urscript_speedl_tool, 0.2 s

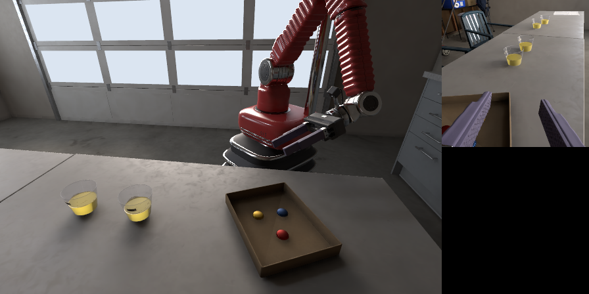R 179 303 599, -89 38 -23, -17 18 97, 72. Camera 1180, -1 45 89, 100 1 0

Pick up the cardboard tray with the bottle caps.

speedl(in_tool([-0.104, -0.030, 0.129, 0.00, -0.56, -0.31]), a=5)
rq_move(183)
